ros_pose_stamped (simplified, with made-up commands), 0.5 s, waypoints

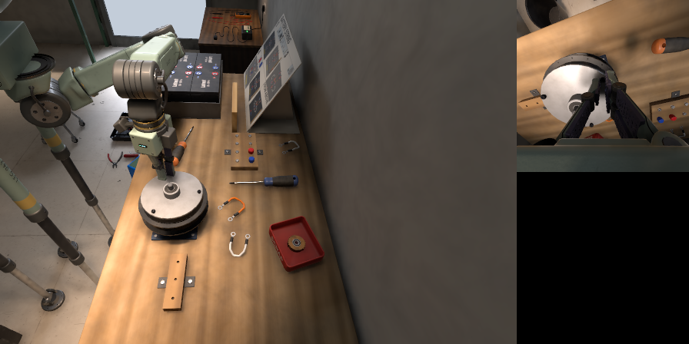R 542 -265 118, 0 0 -100, 42 91 0, 8. Camera 649 -766 636, 18 66 -73, 98 -19 7
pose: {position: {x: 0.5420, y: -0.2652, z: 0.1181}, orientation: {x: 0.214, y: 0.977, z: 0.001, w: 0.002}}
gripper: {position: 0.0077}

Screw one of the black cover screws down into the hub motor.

pose: {position: {x: 0.5360, y: -0.2688, z: 0.1170}, orientation: {x: 0.685, y: 0.729, z: 0.000, w: 0.000}}
gripper: {position: 0.0052}
